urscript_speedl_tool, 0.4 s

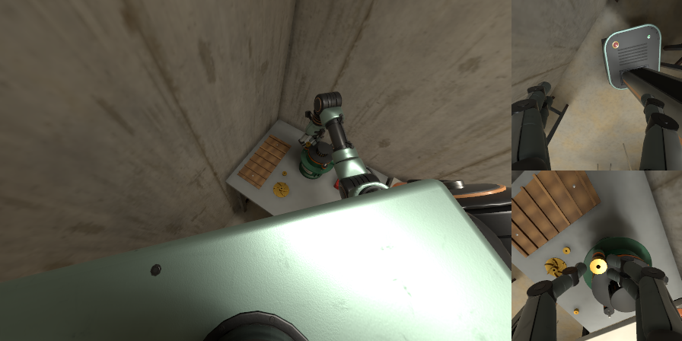R 248 665 466, 0 100 0, 91 0 41, 28, tips 0 -23 145, 12 22 146, -12 22 147. L -272 813 -107, 0 100 0, 100 0 -4, 126, tips 0 75 146, 12 -74 147, -12 -74 147. Base. Camera 867, 0 90 44, 100 0 0

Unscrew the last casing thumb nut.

speedl(in_tool([0.004, 0.002, 0.002, 0.01, 0.00, 2.13]), a=5) # right
rq_move(197) # right
set_thumb([0.000, 0.000, 0.000]) # right
set_index([0.000, 0.000, 0.000]) # right
set_middle([0.000, 0.000, 0.000]) # right
speedl(in_tool([0.000, 0.000, 0.000, 0.00, 0.00, 0.00]), a=5) # left
rq_move(0) # left
set_thumb([0.000, 0.000, 0.000]) # left
set_index([0.000, 0.000, 0.000]) # left
set_middle([0.000, 0.000, 0.000]) # left
set_base([0.000, 0.000, 0.000])
